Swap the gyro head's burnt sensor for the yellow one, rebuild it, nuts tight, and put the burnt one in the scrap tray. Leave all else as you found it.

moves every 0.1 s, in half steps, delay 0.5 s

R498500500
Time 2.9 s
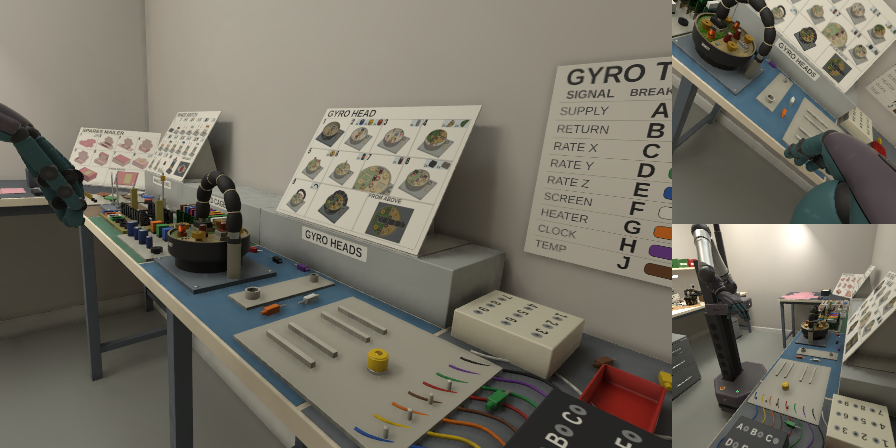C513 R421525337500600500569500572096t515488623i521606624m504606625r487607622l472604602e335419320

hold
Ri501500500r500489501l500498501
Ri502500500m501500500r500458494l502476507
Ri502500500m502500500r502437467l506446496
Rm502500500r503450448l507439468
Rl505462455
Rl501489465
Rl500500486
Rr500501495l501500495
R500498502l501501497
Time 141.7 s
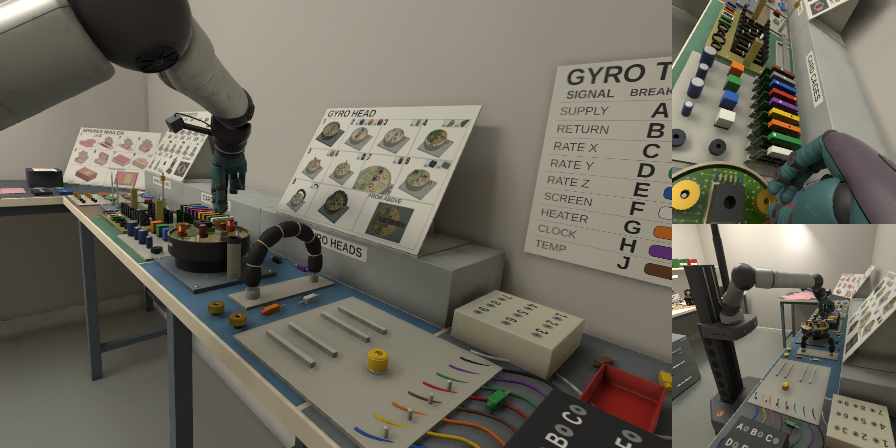C513 R439542458501600498477502597004t515537624i524556626m506556626r490540566l479539559e449473346

R500490502502628496500e416494584
R502492502502638494500e447520596
R500494502500642496500e465540605
R500496500500646496500
R498498500498646498500
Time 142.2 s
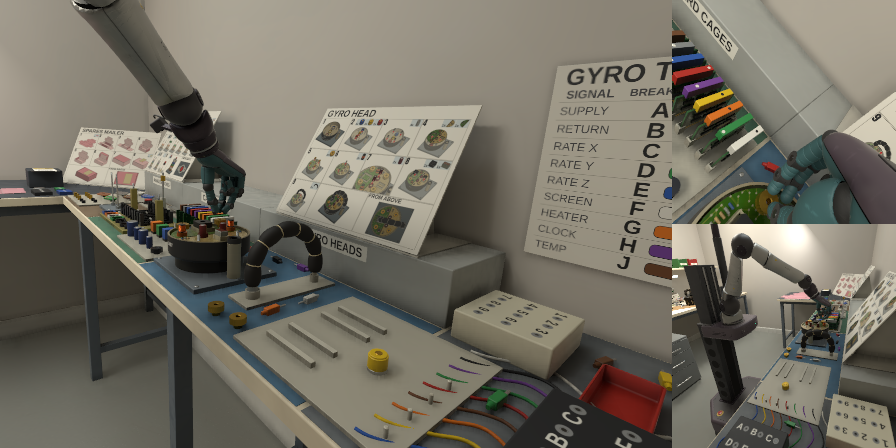C513 R438542458498600498556502583004t515537624i524556626m506556626r490540566l479539559e417445358

R498504500498646498500e499590612
R496510500498646498500
R498522498498646500500
R498530498498640500500
R498530498498570500500
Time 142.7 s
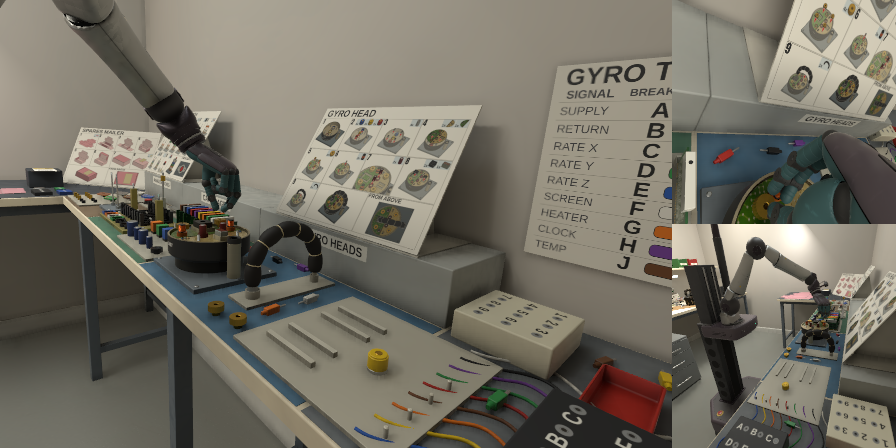C513 R439541459499600501600501496004t515537624i524556626m506556626r490540566l479539559e405449378

R498524496498478500500e484494502
R496514496500406502500
R496512496500374502500i500501500
R496512498498366502500
R494512496498364502500m500502501e494418416
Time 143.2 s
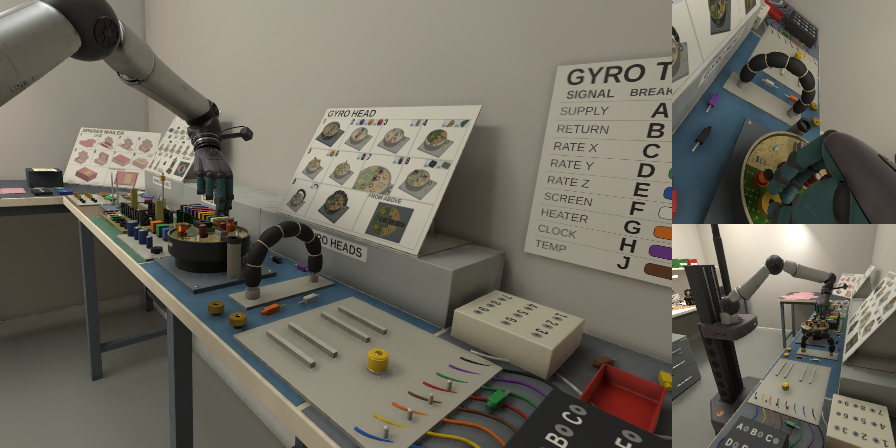C513 R439544460500600501542500409004t515537624i524556626m506556626r490540566l479539559e406469400

R494512494498364500500i501503501m500503501e503426410
R496512494498364500500t500501500e513436406
R496512492498364500500i501504502m500504502
R496512492498366502500i501505502m500504502
R498512490498372502500t500502499
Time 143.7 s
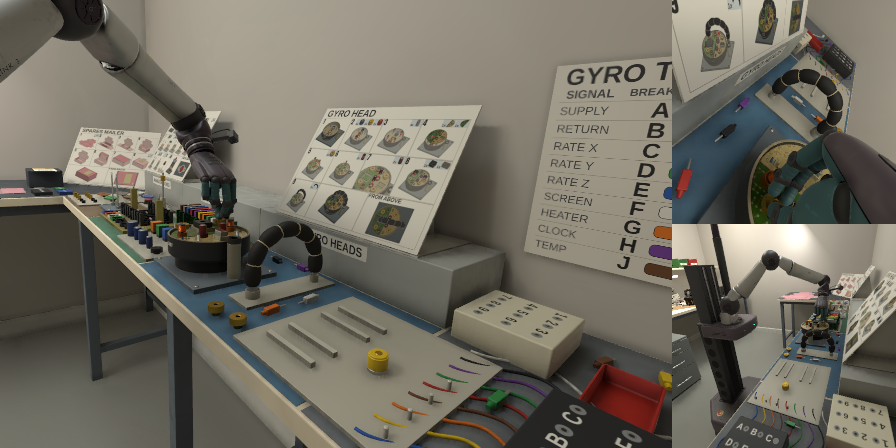C513 R439546459500600501581500441002t515537624i523554625m506554624r490540566l479539559e402459393

R498514490498380502500i501506502m501504502e564494426
R498516492498388500500e592516429
R500516492498394500500e628546424
R500518494498396502500
R502518494498394502500
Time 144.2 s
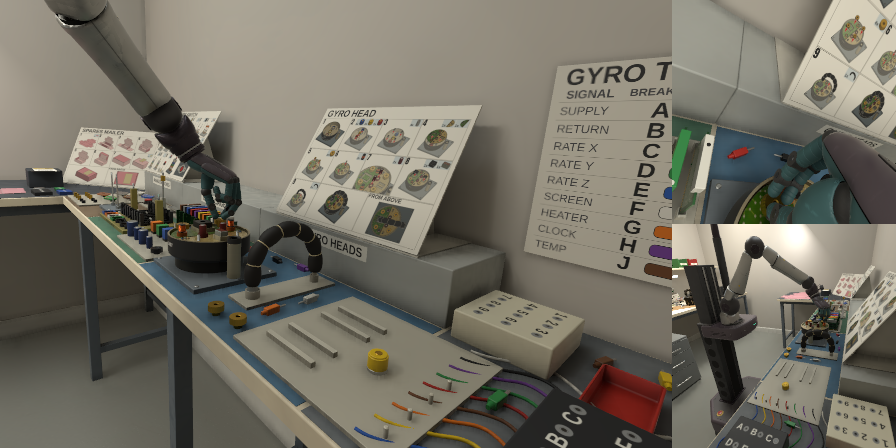C513 R438546459500600500593500537003t515536625i523554625m506555625r490540566l479539559e404445373

R504516494498390502500i502505501
R504516494498386502500t500499501i502505502
R504514494498378502500i502505502e624692490
R504514494498370502500e585680534
R504514496498364502500m499503501e546652575
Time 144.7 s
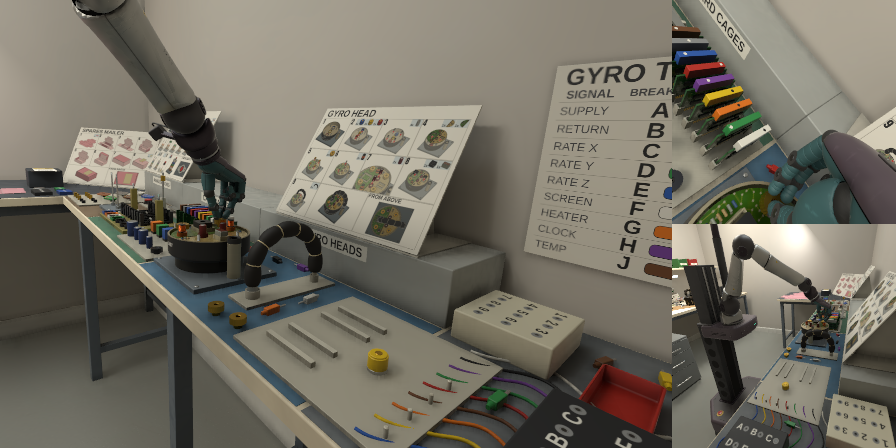C513 R438546459501600500535500594003t515538624i523556625m507557625r490540566l479539559e424449356

R502516496498364502500i501504501e509612608
R502516498498364502500m499501501e480580633
R500516498498364502500m500500501e454554643
R500516498498364500500i501502501m500499500e434538650
R500504498498380498500e426518632
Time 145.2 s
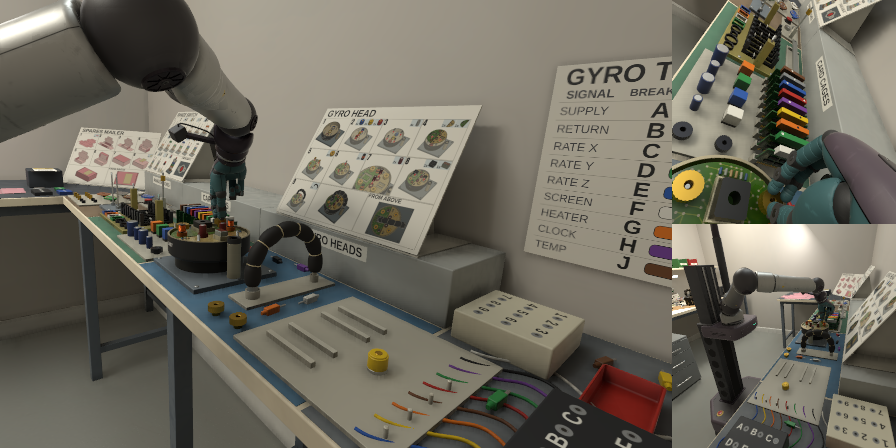C513 R439545459501600500452501588005t515537625i524557626m507558626r490540566l479539559e454484349

R500478496498422498500i501502501
R502460496m501499500
R500460496i500499499
Ri499497499
R498494498m500499499
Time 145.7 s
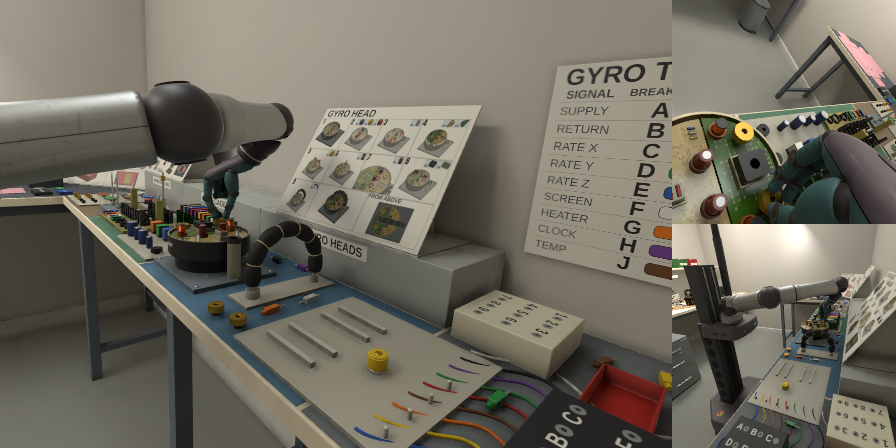C513 R439545459499600501400499506006t515537625i524558626m506558626r490540566l479539559e450501375

hold
hold
R500504496500548500500
R500508494500596500500e567496394
R502506490500634500500e580482350
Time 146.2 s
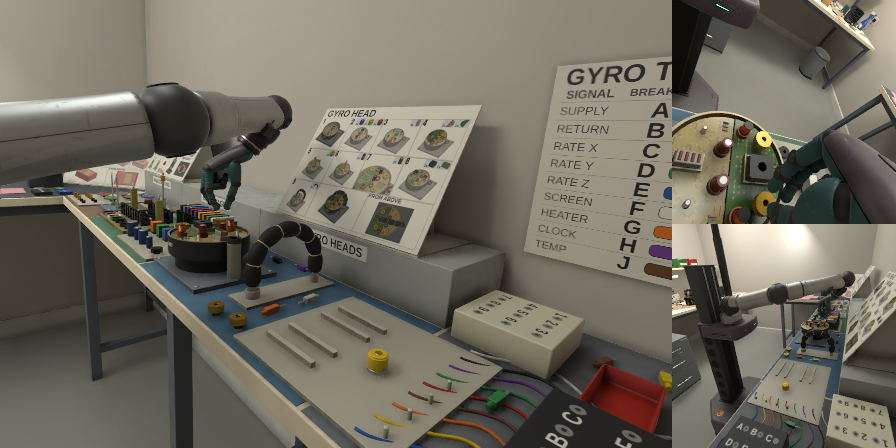C513 R439540459500600500404500472005t515537625i525558626m507557626r490540566l479539559e443499386

R498500492502644500500e563464340
R496498494502646500500e538440349
R496498496504646500500
R496498496504640502500
R494498496504634502500
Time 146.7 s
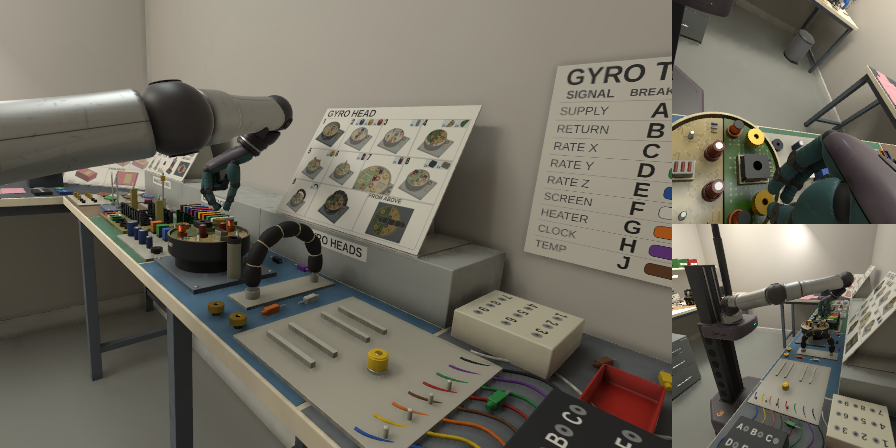C513 R439541459501600499400501495004t515537625i524557626m507556625r490540566l479539559e447498379

R494500496504624500500e401336479
R494502498502616498500
R496500498502612498500
R498496500504610498500
R500492500504610498500e340410575
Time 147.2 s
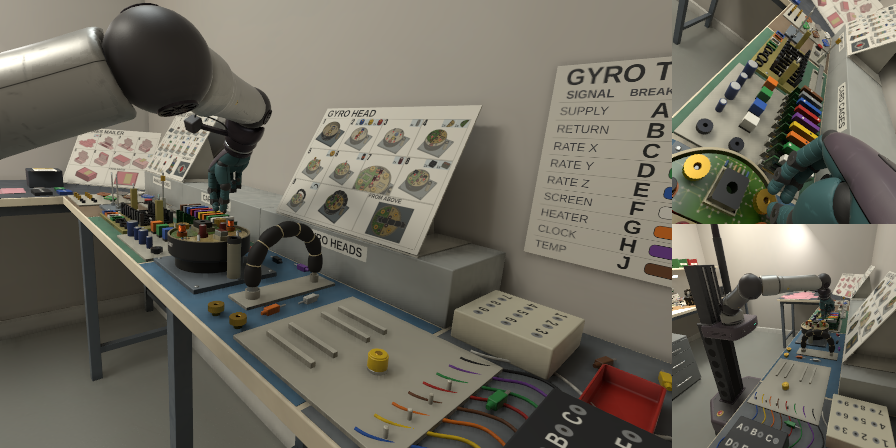C513 R439541458501600498448502585004t515537625i524557626m507556625r490540566l479539559e454483349

R500490500504612498500e368448576
R500492500502622498500e402480579
R500492502502632496500e429506588
R500494502500640496500e455528599
R500496502500644496500
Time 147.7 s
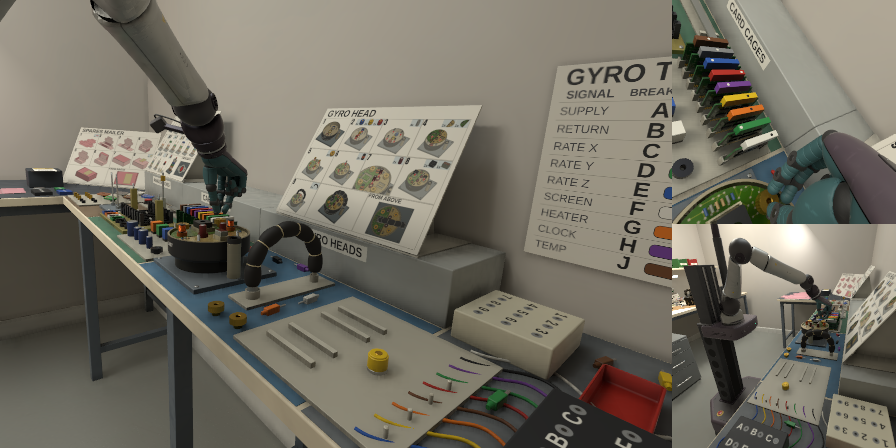C513 R438543458499600498533503594004t515537625i524557626m507556625r490540566l479539559e426449354

R498496500498646496500
R498500500498646496500e493582614
R498506500498646498500
R498514498498646500500
R498524498498646500500
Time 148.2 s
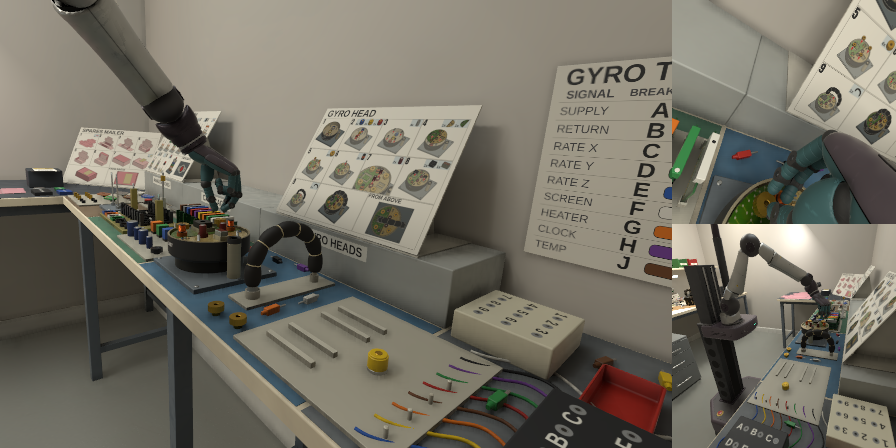C513 R438542459498600500595502531004t515537625i524557626m507556625r490540566l479539559e405445371

R498530498498618500500
R498528496498534500500e513542526
R498520496498448500500e495472480
R496514496500390502500e484426448
R496512498500370502500e484414432
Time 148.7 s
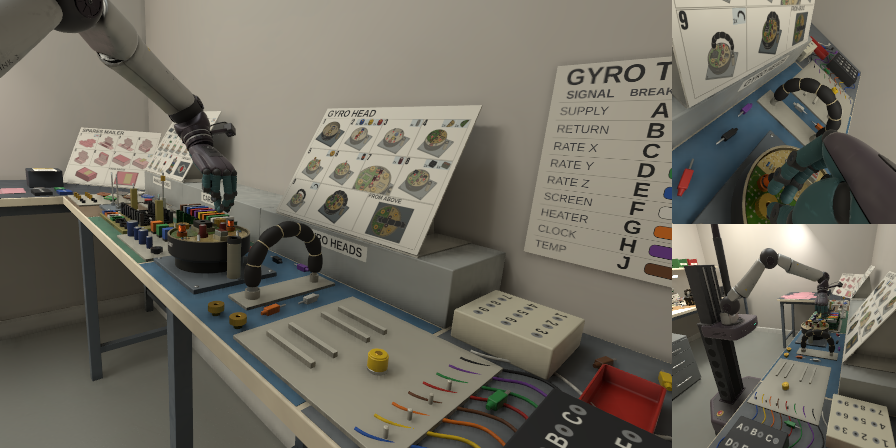C513 R439542459500600501571501429004t515537625i524557626m507556625r490540566l479539559e404461394

R496512498498364502500e492414420
R496512496498364502500i501503501m500501501e497420412
R494512494498364502500i501504501e505428408
R496512494498364502500t500501499e511440406
R496512492498364500500i501505501m500503501e521452407
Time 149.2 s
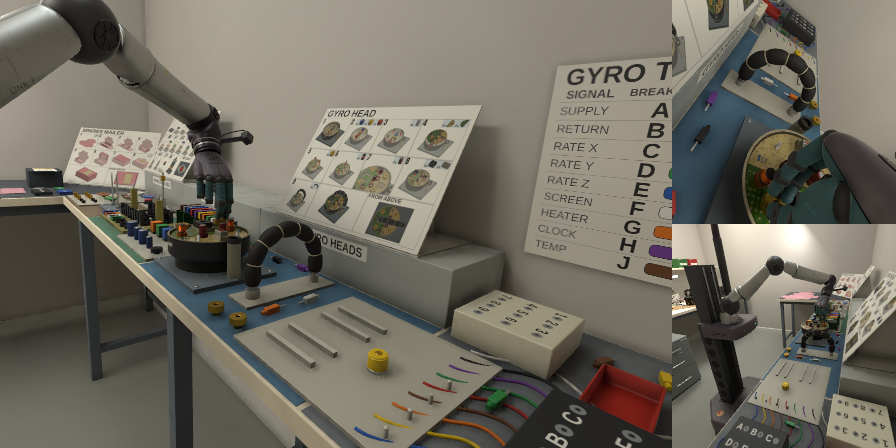C513 R439546459501600500558500419003t515537625i523555625m507556625r490540566l479539559e405466398

R496512492500366500500i501505502m500503502e533466411
R498512490500374500500t499502499i501506502e550482419
R498514490498382502500m500504502e574502424
R500516492498388502500t499501500e606530427
R500516492498392502500i502505502e642564422
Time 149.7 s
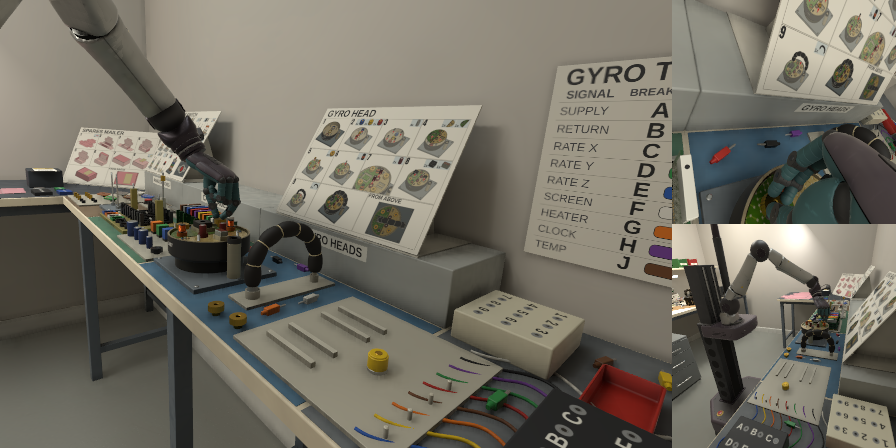C513 R439546459500600500600500505003t516536625i523554624m506555624r490540566l479539559e404449379

R502518492498394502500t500500501e668604419
R502516494498394502500e676644425
R504516494498392502500m500503502e660672443
R504514494500386502500e633686472
R504514494500376502500e598684513
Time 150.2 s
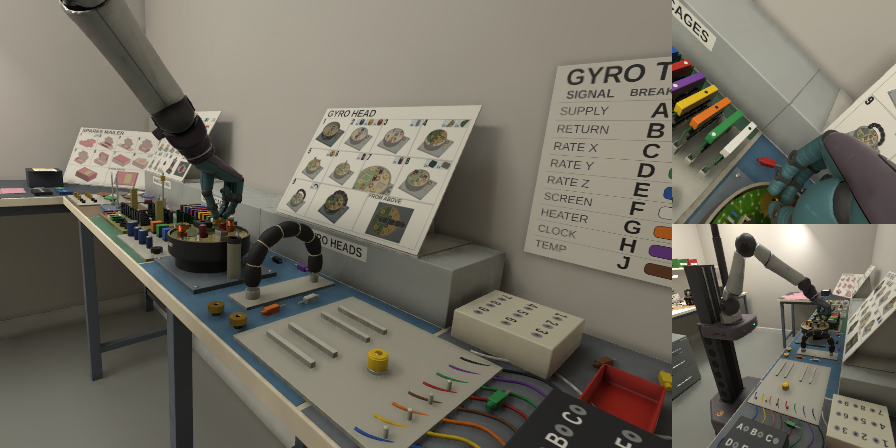C513 R438546459500600499556500583003t515538624i523556625m506556625r490540566l479539559e416446361

R504514496498368502500i501505502e562664554
R502516496498364502500m500503501e525628593
R500516498498364502500e494594620
R500516498498364500500i501502501e468568637
R500516498498364500500t500499500e446550648
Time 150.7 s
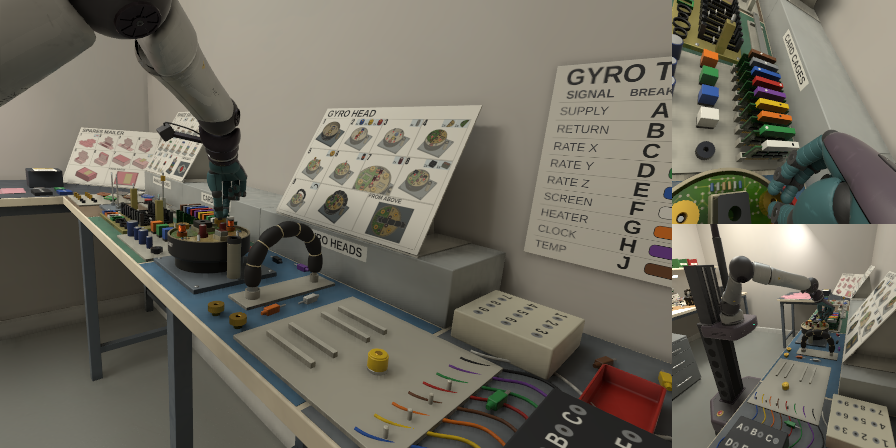C513 R439545459501600500480500598003t515538625i524556625m506556625r490540566l479539559e449473347

R500514498498366498500m500500501
R500496498498396498500i501502501m501500500
R500470496498440498500m501500500
R500460496i500502500m500500499
Ri499498499m500499499
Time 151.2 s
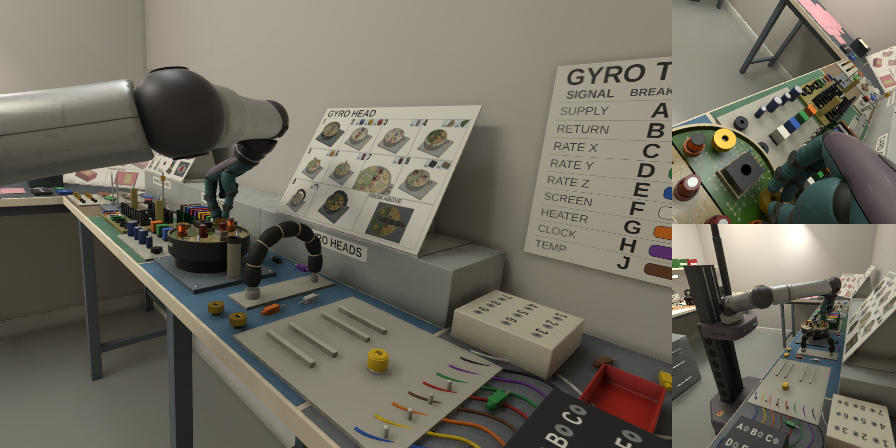C513 R439545459500600501407499537005t515538625i524558626m506558626r490540566l479539559e455499365

hold
Ri500498499m500499500
hold
hold
R500500496500532500500
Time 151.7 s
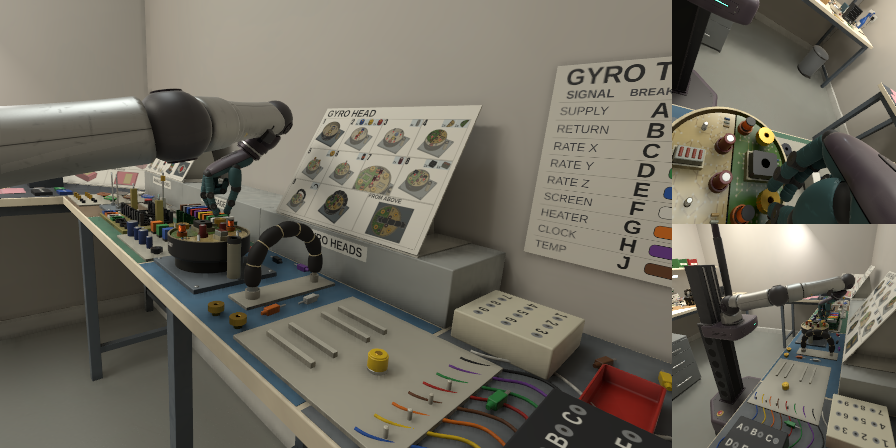C513 R440542459500600500404500473007t514537625i525559627m507558626r490540566l479539559e443500386

R502504494500574498500e554500418
R502504492500612498500
R500502492502628500500
R498498494502634502500e550460354
R496498494504636502500
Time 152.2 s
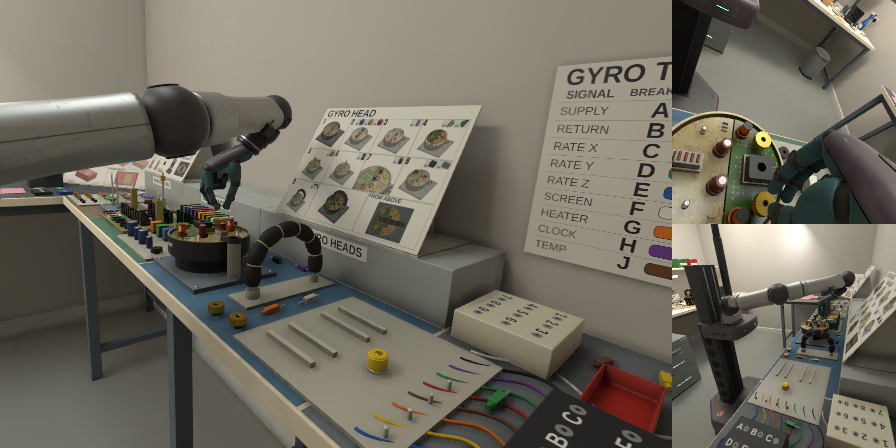C513 R439540459500600500404500473004t514537625i524556625m507557625r490540566l479539559e443499386

R496498496504636500500
R494498496504634500500e467378409
R496502496504628500500
R494508496504622500500
R496516498502614500500
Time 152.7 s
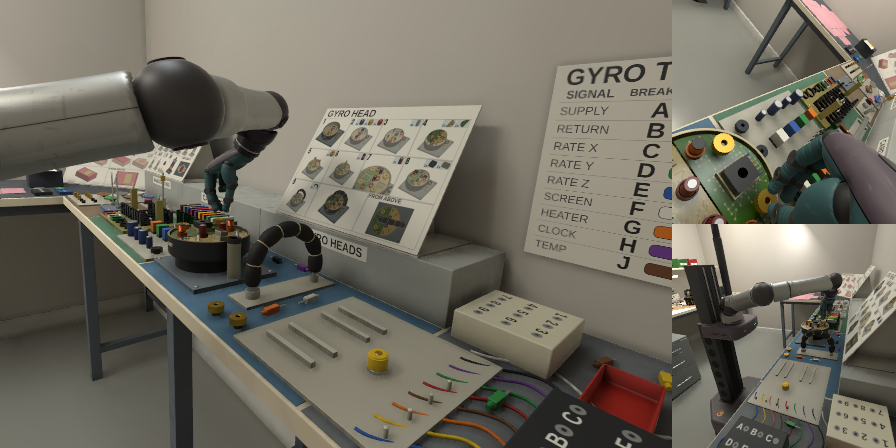C513 R440541458501600498415502553005t514537625i524557625m507557625r490540566l479539559e454495363

R496520498502608498500e346354563
R498522500502602498500
R500516498504558498500
R502514498502492498500
R504516494500436500500
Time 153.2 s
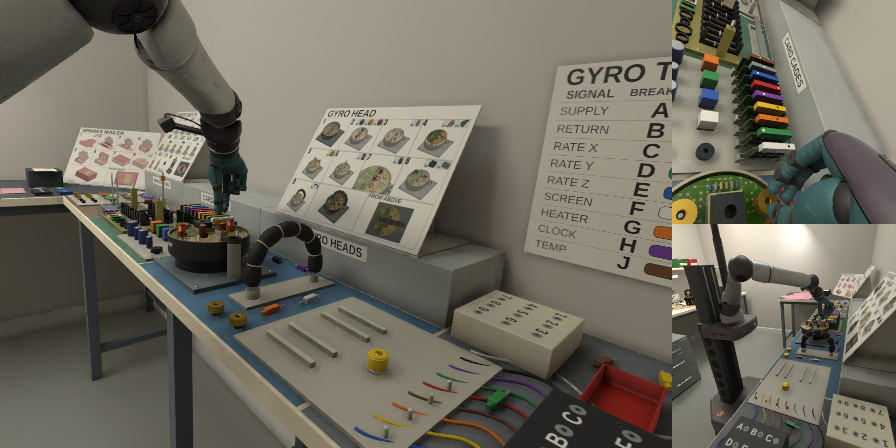C513 R439542458500600498496502600005t514537625i524557625m507557625r490540566l479539559e446468346

R504516494498406502500i500502501e658630435
R504514492500396502500i500503502e662666439
R504514494500386502500i500504502e643688464
R506514494500378502500m500502501e606686503
R504514494498370502500i501504501e567666546
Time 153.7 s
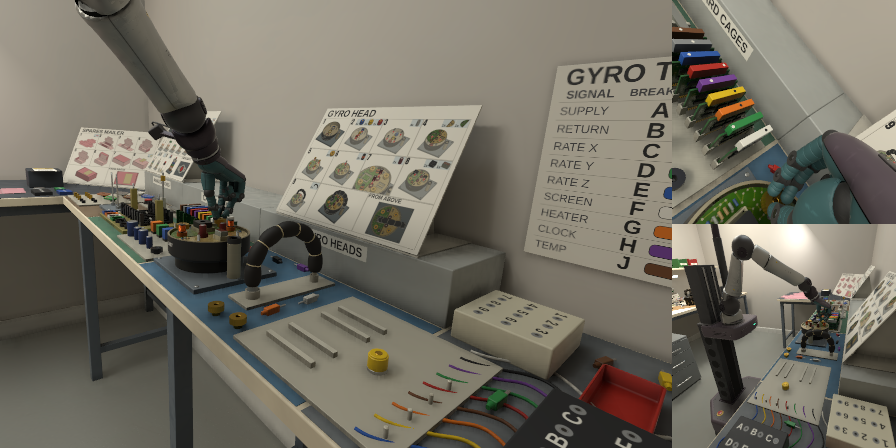C513 R438546459500600499536501593003t514537625i524554624m506555625r490540566l479539559e423448356

R504514496498366502500i501504501e532640585
R502514496498364500500i502503501e501604614
R502514496498362500500e474574635
R500514496498364500500e450546648
R500514498498364500500m500499500e428530652
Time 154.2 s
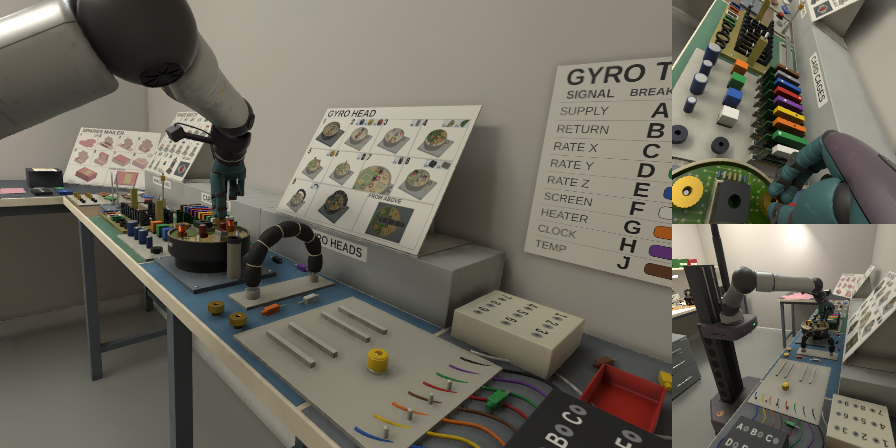C513 R439545459500600500457500590004t515537625i523555625m506556625r490540566l479539559e453480347

R500500496496388500500i501503501e426512626
R502474496496430498500
R502460496
R500462496i500501500
R498482496500498500500i499498499
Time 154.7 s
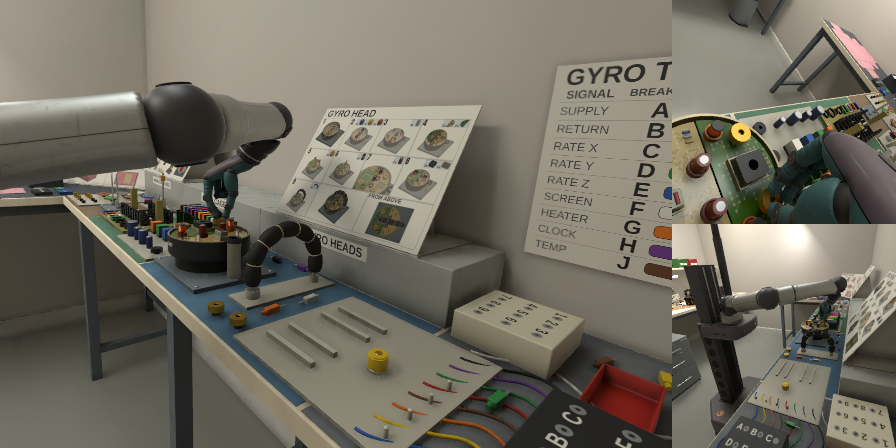C513 R439545459500600501401500512004t515537625i524556625m506557625r490540566l479539559e453500370

hold
hold
R498498496500528500500t500495500i500505500m500506500
R498498498500558500500t500487500i500513500m500513500e540498441
R500498496500590500500m500512500
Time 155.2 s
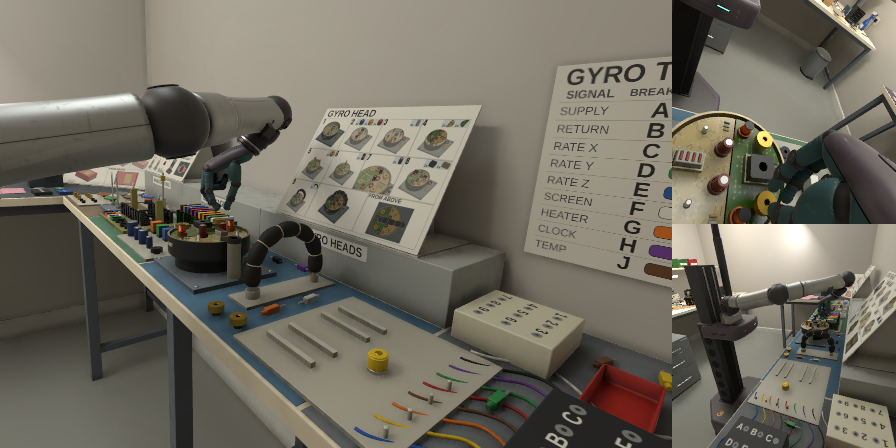C513 R439540459500600500404500472005t515537625i524559626m506556626r490540566l479539559e443499386

R500498496502610500500e565488380
R498498496502622500500
R496498496502628500500
R496498498502628500500e516430375
R496500498504626500500
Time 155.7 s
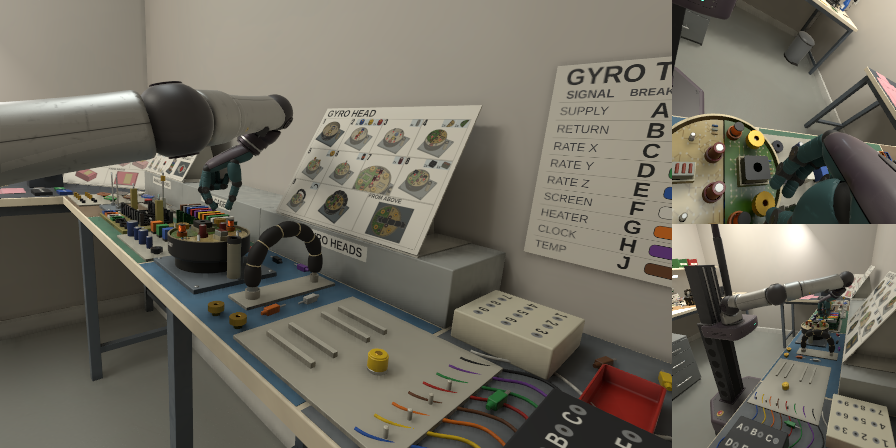C513 R439540459500600499400500491021t515529625i524565625m506565625r490540566l479539559e445499382

R496500498504612500500
R498500496504594500500e461400451
R498500498504560500500
hold
R500498498
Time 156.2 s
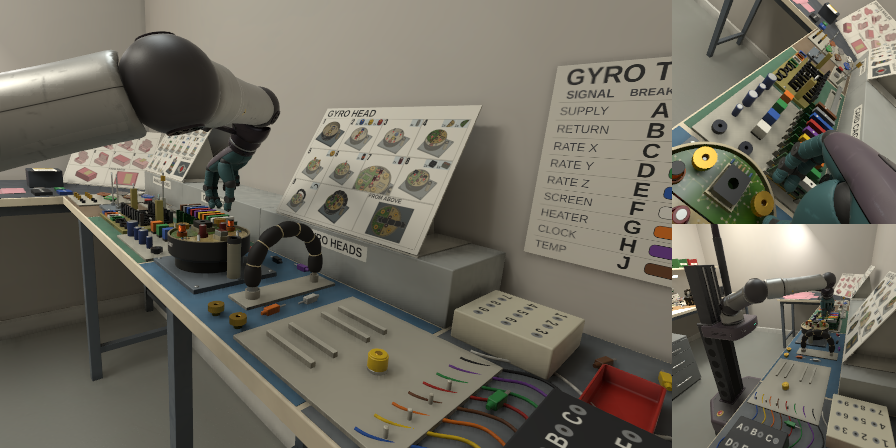C513 R439540459501600498432502573031t515524625i524570625m506570626r490540566l479539559e455491356

hold
R500498498500500500500
R498502498
R496516500
R496532500
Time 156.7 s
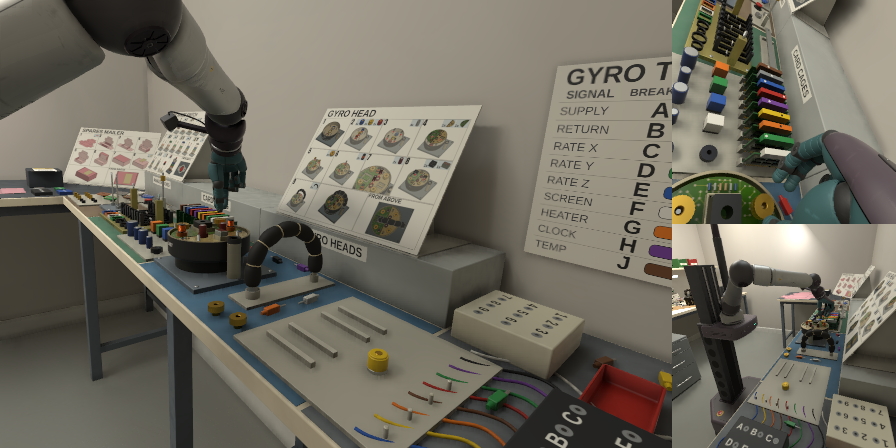C513 R439540459500600500478500598031t515524625i524570625m506570626r490540566l479539559e449473346

R496536500
R498532498
R500526498
R500522498
R500516498
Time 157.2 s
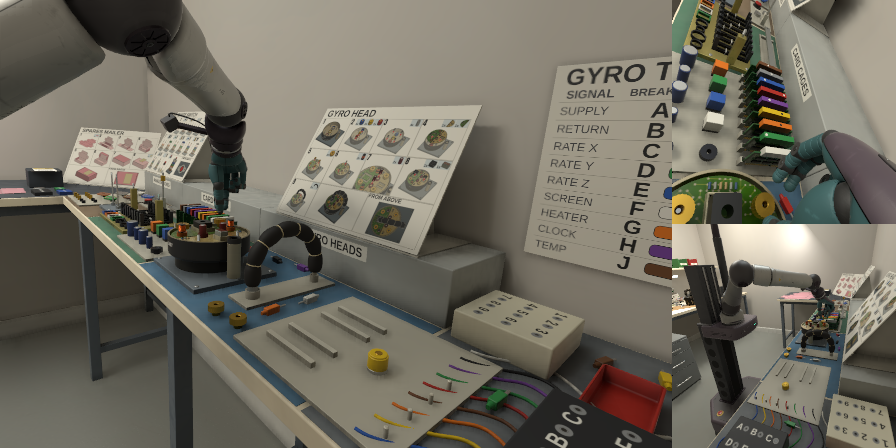C513 R439542459500600500478500598031t515524625i524570625m506570626r490540566l479539559e449473346

hold
hold
R498498498t500507500i500495500m500494500
hold
Rt500506500i500495500m500494500
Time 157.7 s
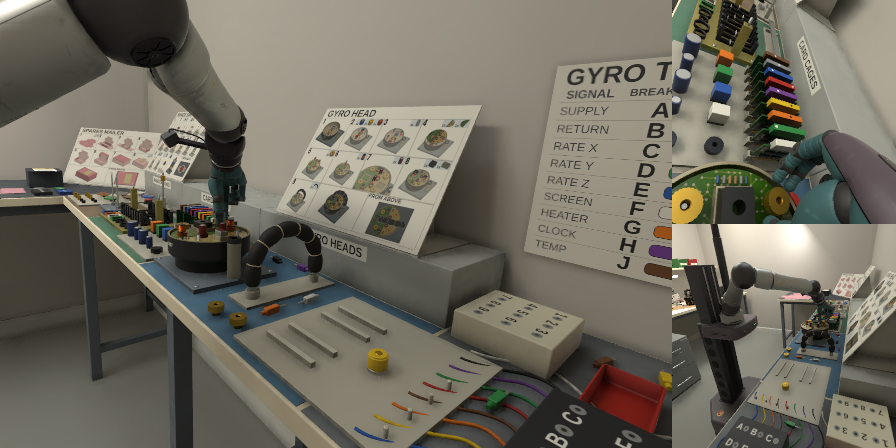C513 R438549459500600500478500598031t515524625i524570625m506570626r490540566l479539559e450475347

Rt500501500i500495500m500494500
Ri500495500m500494500
Ri500494500m500500499
Rt501506498i500498499m500497498
Rt501513496i499497498m500494497r500500498l500500499
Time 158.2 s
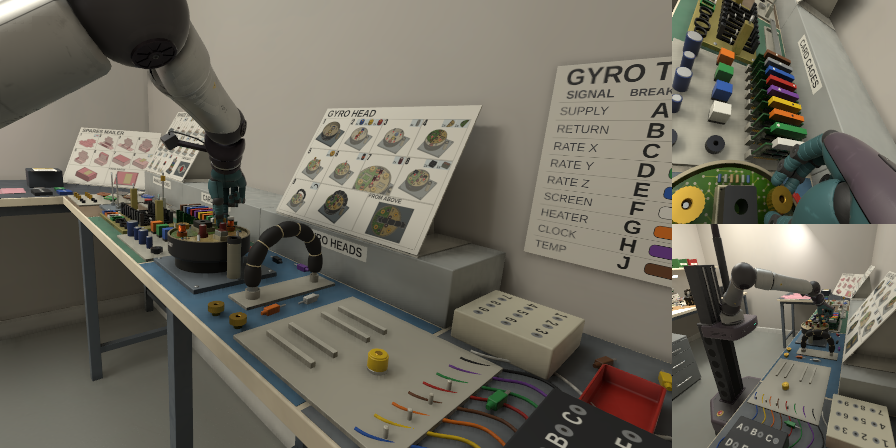C513 R438549459500600500478500598021t514529625i524566625m506564626r490540566l479539559e450475347

Rt502517496i499495498m499492498r500500497l500500497
Rt501515496
Rr500500497l501500497
Rt501513496i499494498m500493497r500500497
Rl500501498
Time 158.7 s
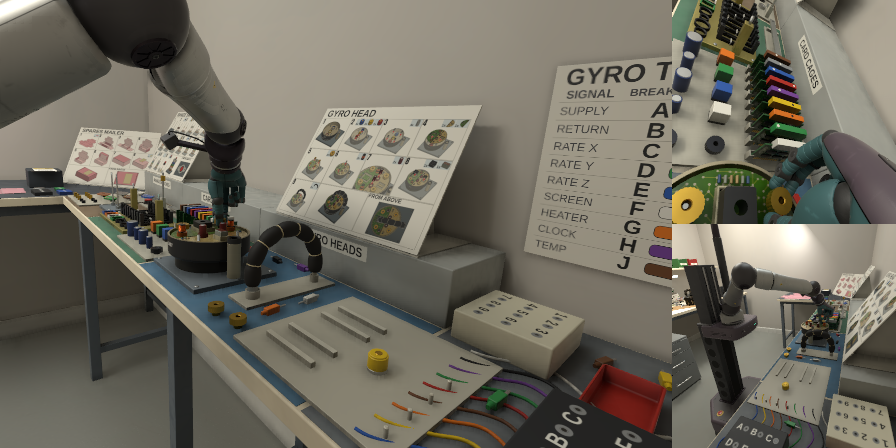C513 R438549459500600500478500598018t515528625i524562626m507562625r490540566l479539559e450475347

Rr499500497l500500498
hold
Rr500501497l500501498
hold
hold
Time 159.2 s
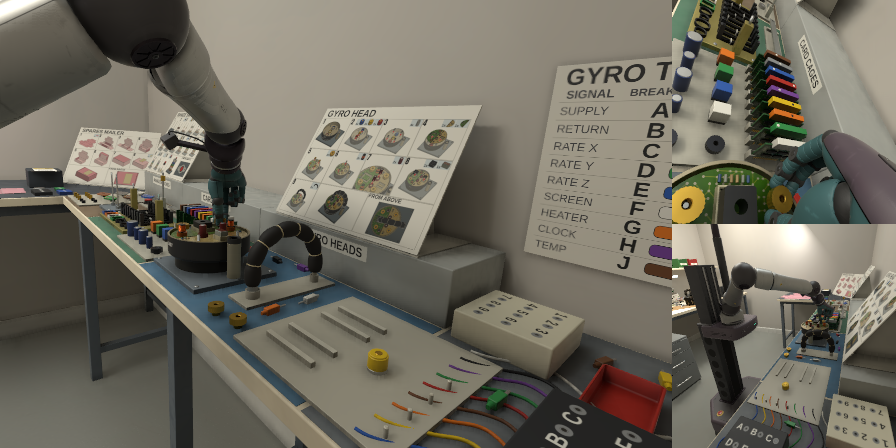C513 R438549459500600500478500598016t515530624i524562625m506561626r491540561l479540555e450475347

Rt500513496r500501498l500501499
R498498500
hold
Rr499501499l500500499
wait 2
R498492498
R498484498
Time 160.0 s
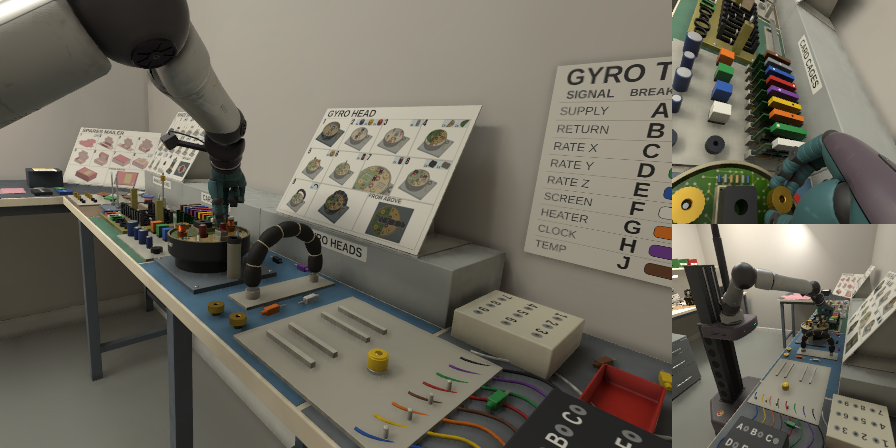C513 R438549459500600500478500598017t515530624i524561625m506561626r490542556l478542551e450475347

R498478498
R500476498
R500464494500504500500
R502454488500512500500
R503458472500544500500
R507474454500578500500e395368481
R508490440500604500500e342340501
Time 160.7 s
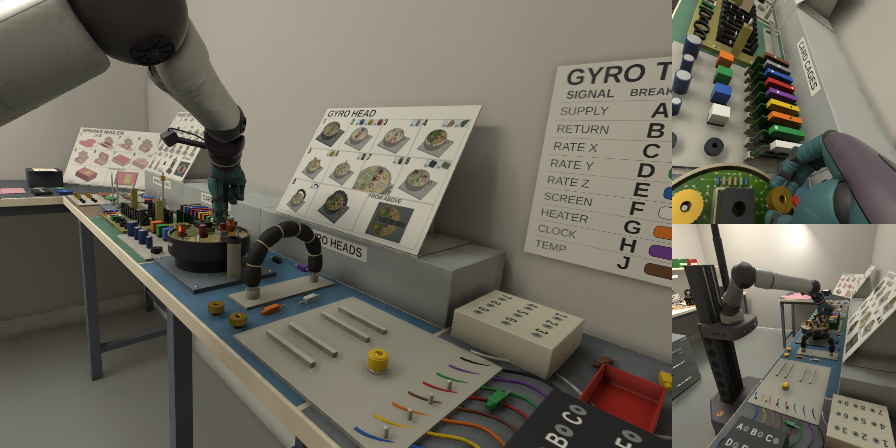C513 R438547459500600500478500598017t515530624i524561625m506561626r490542556l478542551e450475347

R510496434500614500500t500514497m500492497r500501500e313352525
R512496434500616500500t500516496i498493498e311384542
R512492434502616498500t501518495i498492498m500491496e341422541
R514492432502618498500t501519494
R514494428502622498500i499492497
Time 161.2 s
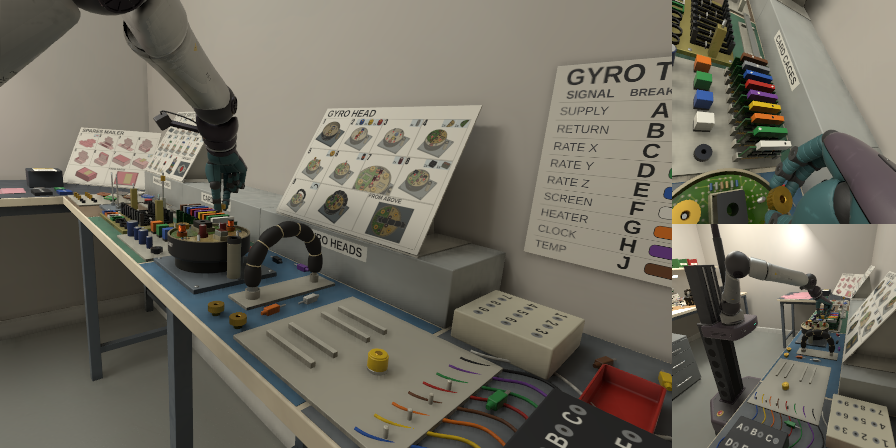C513 R439540455500600499500501600017t515530624i524561625m506561626r490542556l478542551e441461343

R516496426500628498500
R514496424498632498500
R514498416498624498500
R517502393496592498500e494498500
R520514375496556500500e485490470
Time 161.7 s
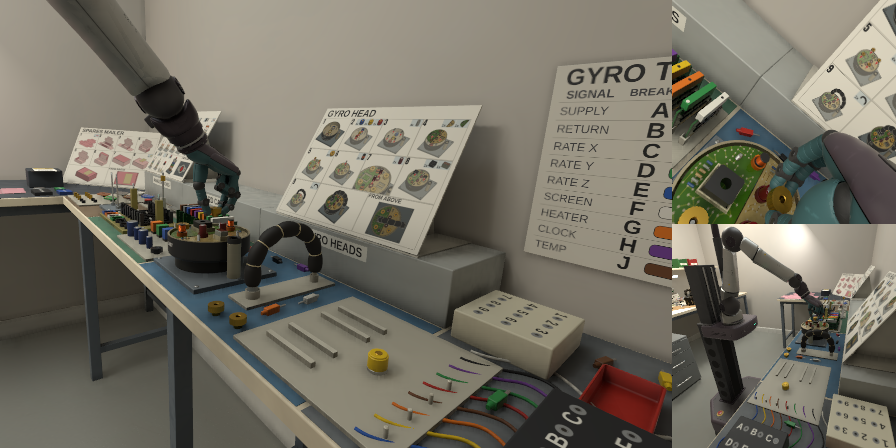C513 R441540441499600500576501565016t514530625i524561625m506561626r490543556l478542551e405437350

R522546369e489490464
R519582385t501517495e506498486
R514610420498502500500t501513496i499494498m500492496e535514519
R509616452t501515495
R501604478t501517495i498493498m499491496
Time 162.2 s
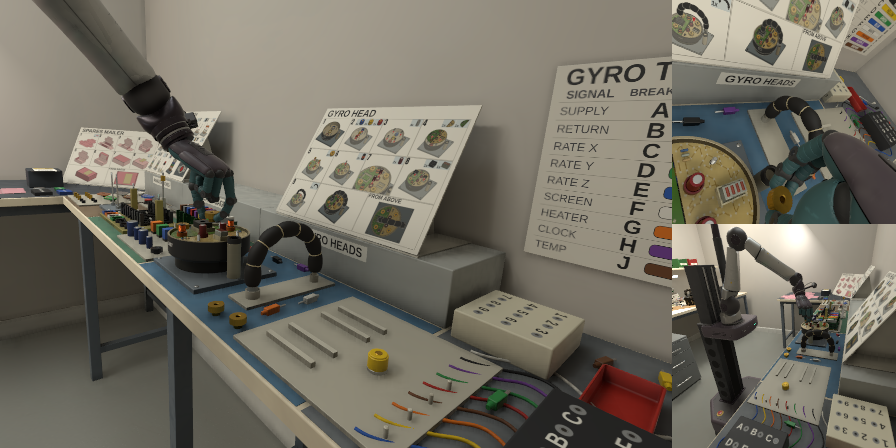C513 R445539424500600501598500481016t514530625i524561625m507561626r490543556l478542551e398436355

R500580490t501519494i498492498m499490496
R498552496
R498528498t501512497i499495499m500494498
R500512498t500503499i500499499m500498499
Rt500498500i500501500m500501500
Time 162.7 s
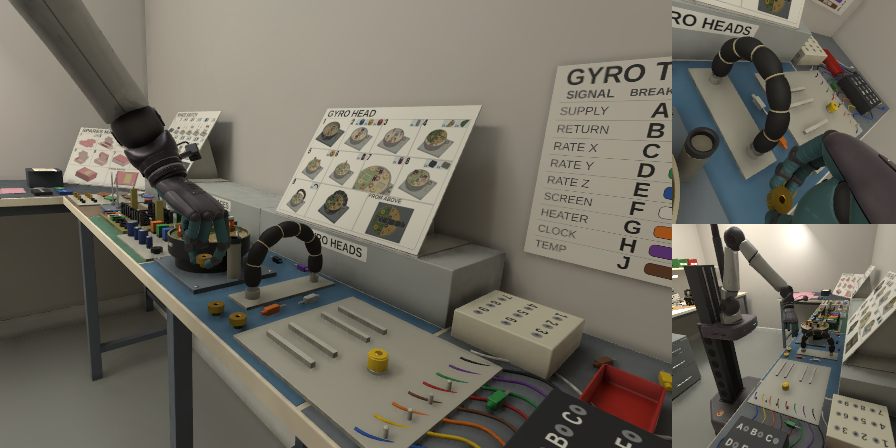C513 R448556402500600500595500470016t514530624i524561625m507561625r490543556l478542551e401437354

Rt500496500i500503500m500503500
Rt500494500i500507500m500508500r500499501l500500501
Ri500508500m500508500r500498504l500499504
Rt501498500i500505500m500505500r500499503l501497504
Rr500499506l500499504
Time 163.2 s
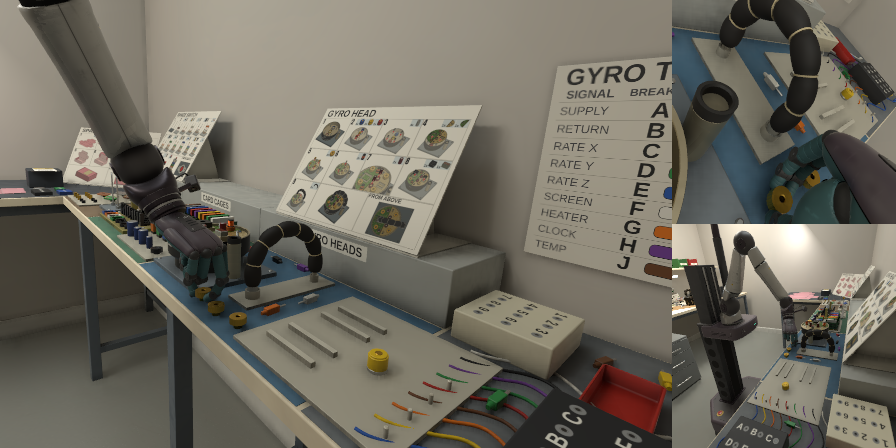C513 R448568401500600499595500470017t514529624i524562625m506562626r490543556l478542551e408442362

Rr500499505l500500502
Rr500500504l501500502
Rr500500502l501500502
Rr500500502
Rl500500502
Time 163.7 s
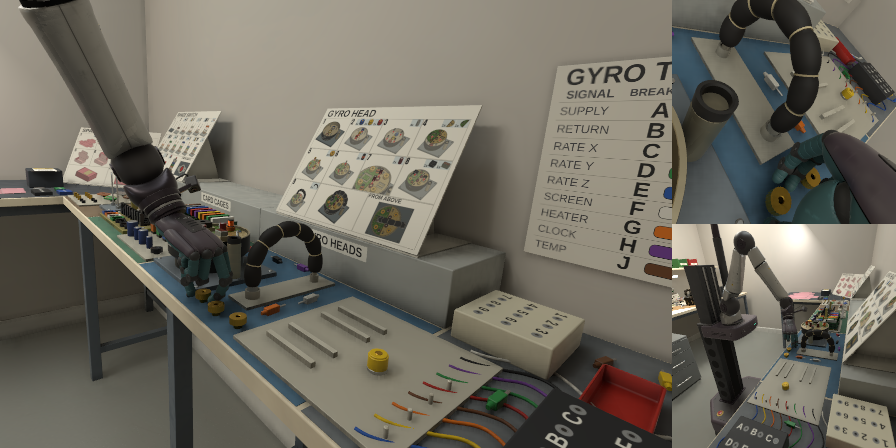C513 R448568401500600499595500470032t514523624i524570625m506570626r490541559l478540554e408442362

hold
R500488498r500500501
R498458498l500500501
R498420502502502500500t500505500i500495500m500494500
R492382510502508500500l501499501
R483368529500522500500t500505500i500495500m500494500
